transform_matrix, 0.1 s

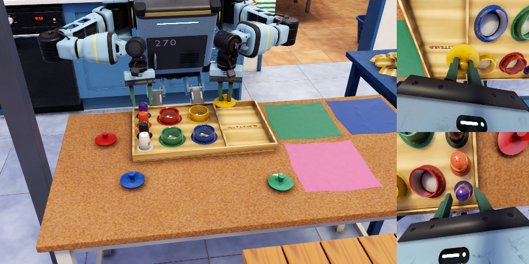R 442 -170 83, 26 2 -96, 9 -100 0, 52. L 550 127 141, 1 0 -100, -26 -97 0, 21. Base. Camera 1755 -146 838, -82 12 -57, 14 99 0
right matrix: 0.960 0.092 0.265 0.442 0.090 -0.996 0.022 -0.170 0.266 0.003 -0.964 0.083; gripper: 0.052
left matrix: 0.966 -0.259 0.005 0.550 -0.259 -0.966 -0.001 0.127 0.006 0.000 -1.000 0.141; gripper: 0.021
base: 0.000 0.000 0.000

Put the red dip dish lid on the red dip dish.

right matrix: 0.963 0.083 0.257 0.446 0.081 -0.997 0.020 -0.180 0.257 0.001 -0.966 0.116
left matrix: 0.966 -0.259 0.004 0.550 -0.259 -0.966 -0.003 0.126 0.004 0.002 -1.000 0.141; gripper: 0.014
